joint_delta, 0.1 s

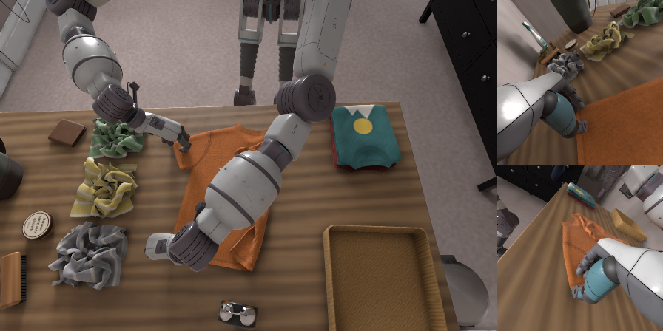R joints 61 62 -51 113 91 -62 -50, 561 -229 802, 0 -1 -100, 8 100 -1, 28, tips 21 34 153, 29 82 155, 6 82 154. L joints 91 0 -56 37 78 -66 -56, 908 -126 803, -1 1 -100, -19 98 1, 27, tips 21 -34 153, 30 -82 154, 6 -82 154. Torso joints 446. Base. Camera 964 157 1641, -39 -13 -91, -19 98 -6

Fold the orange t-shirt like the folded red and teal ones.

R498499499498499501498501t500501500i500499499m500500500 L499498501495500502496501t500500500i500500500m500501500 B500500500
